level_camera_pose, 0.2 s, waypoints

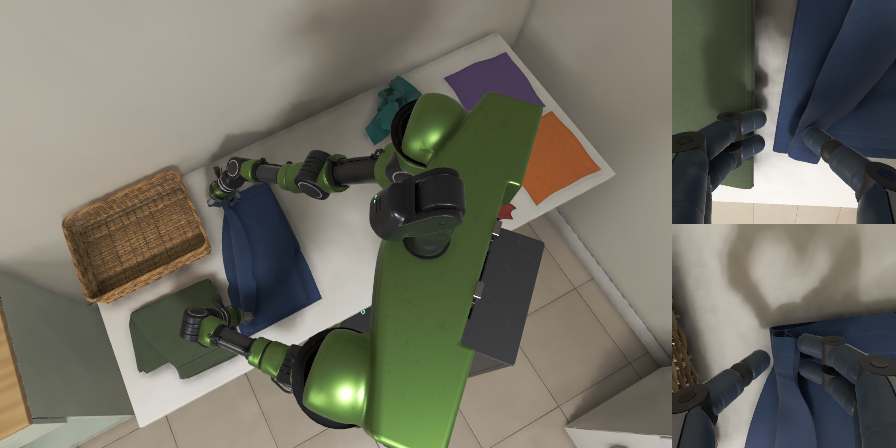R -438 1523 675, -18 98 5, 90 15 42, 22, tips 0 -20 145, 12 19 146, -12 19 146. L -360 1517 248, 1 100 1, 89 -1 45, 31, tips 0 25 145, 12 -23 146, -12 -23 146. Base. Camera 1560, -3 93 36, 100 3 0
R390881419482598505590515542022t500500500i500500500m500500500 L410879312501600501589499545031t500500500i500500500m500500500 B500500500

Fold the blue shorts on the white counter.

R388880417478598504589518542028t500496500i500504500m500504500 L407878311501600501589499545032i500499500m500499500
